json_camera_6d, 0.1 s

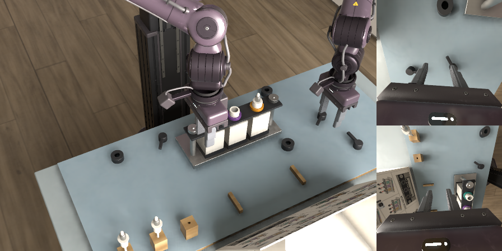R 37 21 1112, 1 67 75, -44 -67 60, 32. L 392 -27 1375, 0 67 74, -45 -66 60, 52. Base. Camera 1933, -1 -67 -74
{"right": {"position": [0.037, 0.021, 1.112], "rotation": [-0.896, 0.339, -0.287, -0.444, -0.665, 0.600], "gripper": 0.032}, "left": {"position": [0.392, -0.027, 1.375], "rotation": [-0.893, 0.335, -0.301, -0.450, -0.663, 0.598], "gripper": 0.052}, "base": [0.000, 0.000, 0.000]}

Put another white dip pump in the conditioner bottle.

{"right": {"position": [0.007, 0.054, 1.086], "rotation": [-0.898, 0.334, -0.288, -0.441, -0.663, 0.605], "gripper": 0.032}, "left": {"position": [0.392, -0.027, 1.375], "rotation": [-0.893, 0.335, -0.300, -0.450, -0.663, 0.598], "gripper": 0.052}, "base": [0.000, 0.000, 0.000]}
